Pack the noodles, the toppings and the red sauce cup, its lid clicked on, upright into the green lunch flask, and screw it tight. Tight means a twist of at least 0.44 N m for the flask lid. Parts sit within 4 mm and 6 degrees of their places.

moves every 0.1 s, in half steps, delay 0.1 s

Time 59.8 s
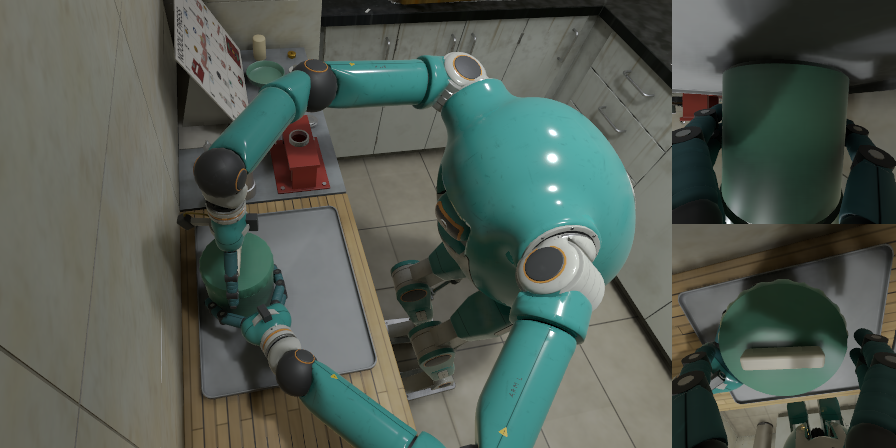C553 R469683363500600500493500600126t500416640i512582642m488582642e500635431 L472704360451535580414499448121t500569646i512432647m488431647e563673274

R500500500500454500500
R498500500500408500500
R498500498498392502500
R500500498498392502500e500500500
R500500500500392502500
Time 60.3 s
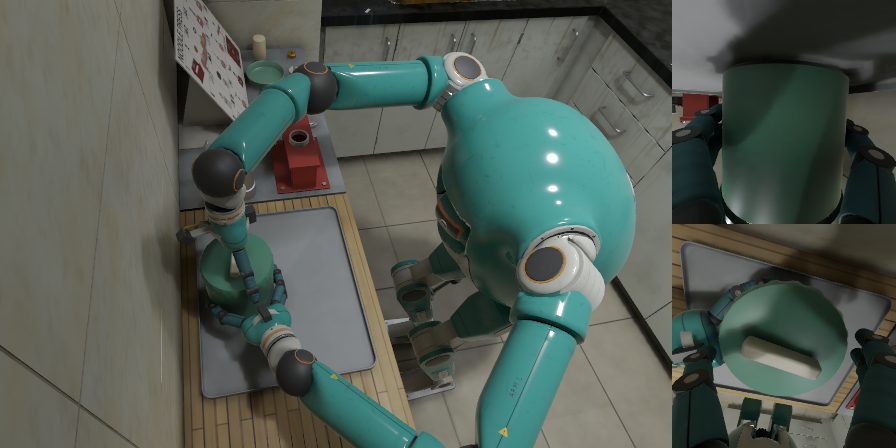C553 R469683363500600500442500582126t500416641i512583642m488582642e500636431 L472704360451535580414499448121t500569646i512432647m488431647e563673274

R500500500498392502500
R500502500498392502500e498500500
R500500500500392502500
R500498498500392502500
R500502498498392500500
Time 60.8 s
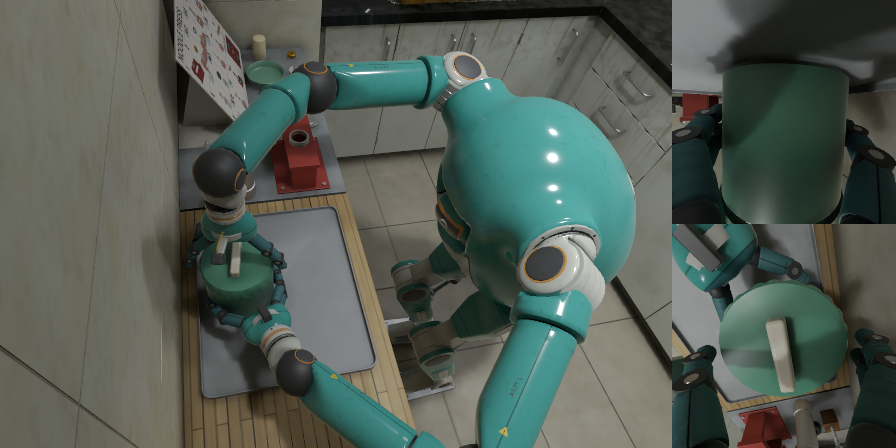C553 R469682363499600500400499493126t500416641i512583642m488582642e500636431 L472704360451535580414499448121t500569646i512432647m488431647e563673274

R500502500498392500500e500498500
R500500500498392502500
R500498500498390502500
R500500500500392502500
R500500498500392502500
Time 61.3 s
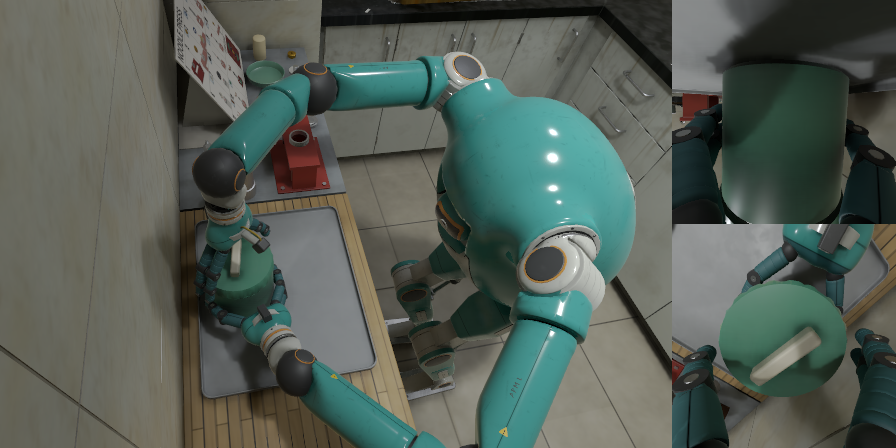C553 R469682362500600500455500411126t500416641i512583642m488582642e500636431 L472704360451535580414499448121t500569646i512432647m488431647e563673274

R500500498498392502500t500507504i500495503m500497502e500498500
R502500500498392502500t500508504m500496502
R500500502500392502500t500507504i500495503m500496503
R500502502500392502500i500495503m500496503e500496500
R502502500498398502500i500495502m500497502
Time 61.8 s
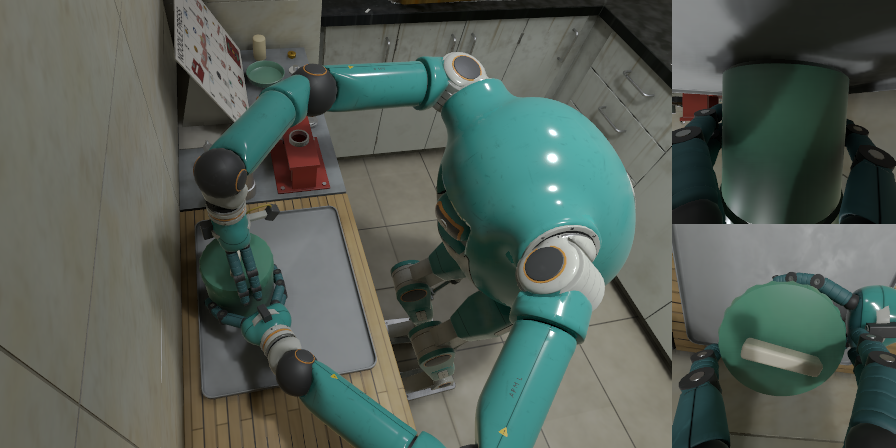C553 R470683362500600500561500421126t500423645i512578645m488579644e500637431 L472704360451535580414499448121t500569646i512432647m488431647e563673274

R500498500498430500500t500497498i500494502m500494502
R500500500500468500500i500495501m500493502
Ri500494500m500495501
Ri500495500m500494500
R500500500500502500500i500501500m500497500
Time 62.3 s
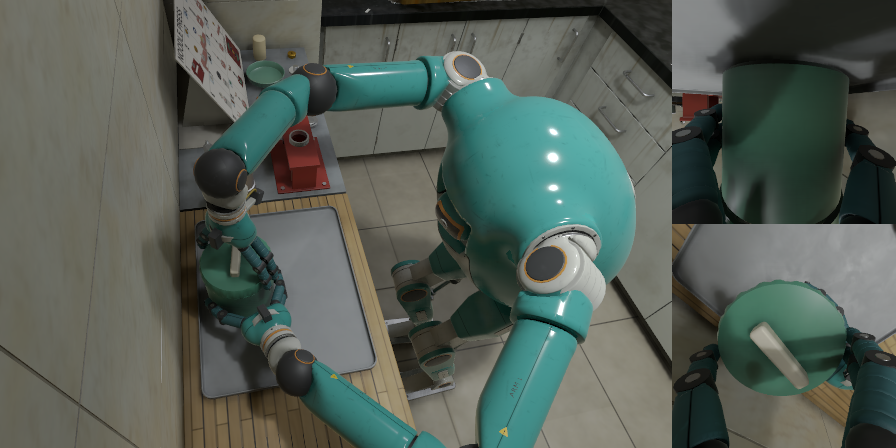C553 R470683362500600500589500454126t500421643i512571646m488572647e500637431 L472704360451535580414499448121t500569646i512432647m488431647e563673274

Rt500516506i500490503m500490503
R498500502t500531509i500479505m500480505
Rt500542508i500469505m500470506
Ri500469505m500469505
Rt500540506i500467504m500467504
R500502500500524498500
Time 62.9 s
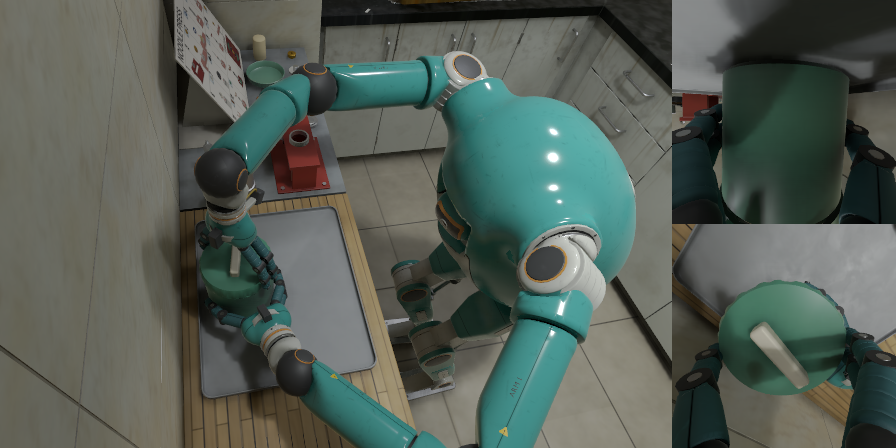C553 R470682362499600500588501453126t500425645i512569647m488570647e500636431 L472704360451535580414499448121t500569646i512432647m488431647e563673274

R498502500500564498500
R498502500500590498500
R498502500500600498500
R498504500501602496500e502496502
R498504500501600496500
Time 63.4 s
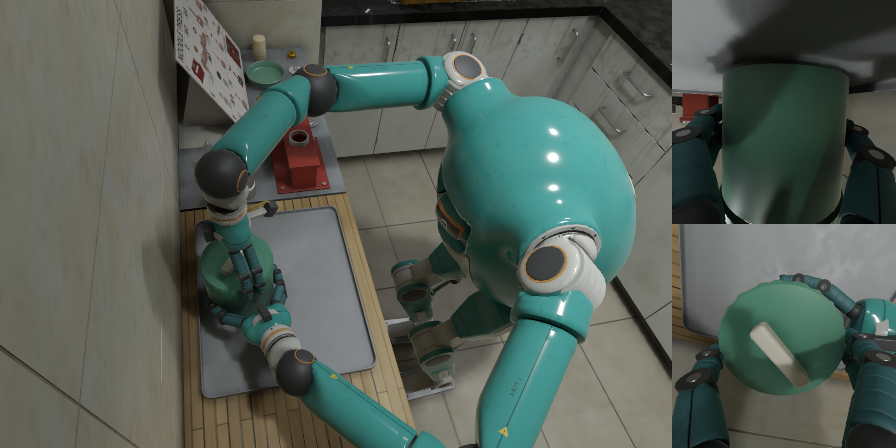C553 R470682362499600501547501412126t500425645i512569647m488569647e500637430 L472704360451535580414499448121t500569646i512432647m488431647e563673274

R498502502500600498500
R498502502500600498500
R500502502500600498500
R500502502500600498500e499498506
R500502502500602498500 Li500536503
